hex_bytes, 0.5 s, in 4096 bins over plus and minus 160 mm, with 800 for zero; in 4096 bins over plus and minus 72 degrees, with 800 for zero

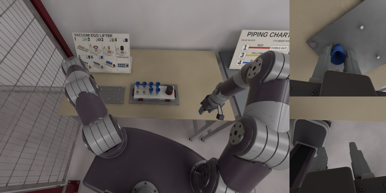R 348 720 312, 0 100 0, 98 0 19, 44. L -395 849 552, 0 100 -1, 68 -1 -73, 28. Base. Camera 893, 0 87 49, 100 0 0

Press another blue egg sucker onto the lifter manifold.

7FD8017FF80080080088C9B4A0C55B800800800B65800800800
